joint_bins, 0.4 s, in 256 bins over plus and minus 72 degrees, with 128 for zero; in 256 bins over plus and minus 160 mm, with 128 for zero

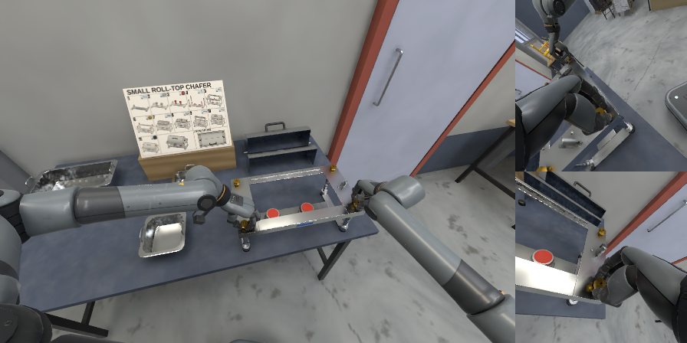R joints 12 48 -27 104 27 -59 37, 590 -295 188, 1 1 -100, 100 1 1, 16, tips 16 31 123, 25 63 124, 6 63 124, -14 42 57. L joints 46 66 -70 119 82 -41 -28, 456 93 187, 1 0 -100, -12 99 0, 12, tips 22 -34 122, 25 -59 123, 6 -65 123, -14 -43 56. Torso joints 800. Base. Camera 125 10 777, 70 8 -71, 12 -99 0

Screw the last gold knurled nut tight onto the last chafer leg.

128 128 128 128 128 129 128 1 128 128 128 128 128 128 128 128 128 128 128 128 128 129 129 130 128 127 129 0 128 128 128 128 128 128 128 128 128 128 128 128 128 128 128 128
